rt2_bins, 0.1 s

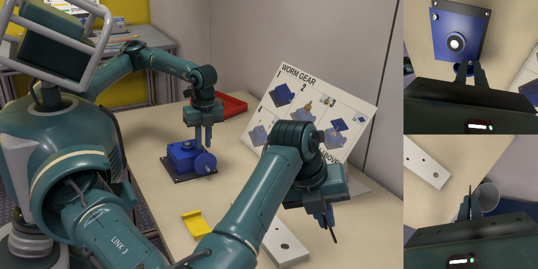R 453 -388 184, 44 0 -90, 74 -57 36, 4. L 422 124 92, -1 1 -100, 100 -6 -1, 17. Base. Camera 29 -831 666, 33 82 -47, 92 -38 -2

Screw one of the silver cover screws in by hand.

0 128 128 128 128 128 128 254 128 128 124 128 128 128 217 128 128 128
